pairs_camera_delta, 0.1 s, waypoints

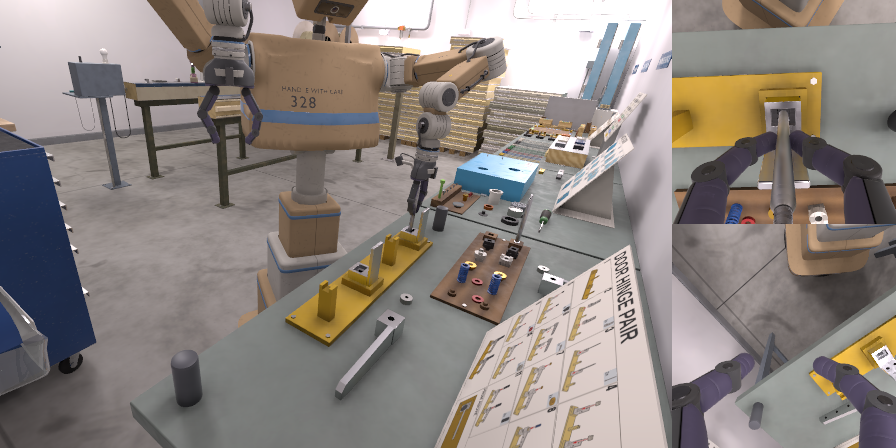R -215 -181 739, -8 90 42, 97 -4 26, 50, tips 0 -34 146, 0 33 147. L 224 -42 1017, -11 89 43, 56 -30 77, 7, tips 0 11 145, 0 -12 146. Base. Camera 1311, 8 -90 -42

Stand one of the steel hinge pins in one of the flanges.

R: position x=+0 y=+0 z=+0 rotation rx=-0.1 ry=-0.1 rz=+0.0 grip=-1 thumb thumb_x=+0 thumb_y=-1 thumb_z=-1 index index_x=+0 index_y=+0 index_z=+0 | L: position x=+0 y=+0 z=+0 grip=+7 thumb thumb_x=+0 thumb_y=+5 thumb_z=+0 index index_x=+0 index_y=-5 index_z=+0 | base forward=+0 left=+0 turn_left=+0.1
